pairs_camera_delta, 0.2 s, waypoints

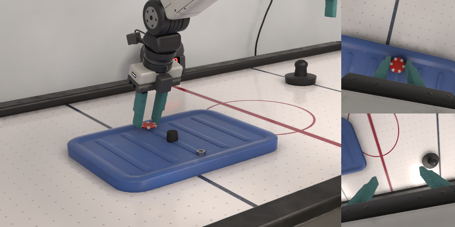R 396 -233 1262, 2 95 31, 82 -19 54, 110. L -54 13 1303, -17 81 55, 82 -19 54, 39. Camera 454, -2 -95 -31

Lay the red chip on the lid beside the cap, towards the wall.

R: position x=+0 y=+0 z=+0 | L: position x=-1 y=+5 z=+2 rotation rx=+0.0 ry=+0.0 rz=+0.0 grip=+13
